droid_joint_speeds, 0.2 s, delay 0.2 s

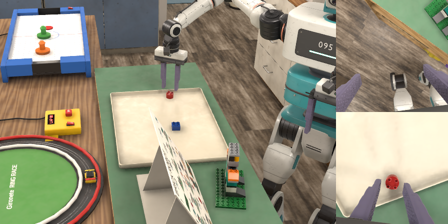R joints 71 122 -97 106 94 -66 -33, 166 -615 60, 1 0 -100, 27 -96 0, 46. L joints 107 39 -89 108 -74 97 -111, 414 151 253, 0 0 -100, 0 -100 0, 128. Torso joints 330. Base. Camera 1664 483 1042, -69 -51 -51, -60 80 2

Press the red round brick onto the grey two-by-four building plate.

[0.00, -0.01, -0.01, 0.00, 0.00, 0.01, 0.00, 0.64, 0.00, 0.00, 0.00, 0.00, 0.00, 0.00, 0.00, 0.00, 0.000, 0.000, 0.000, 0.00]
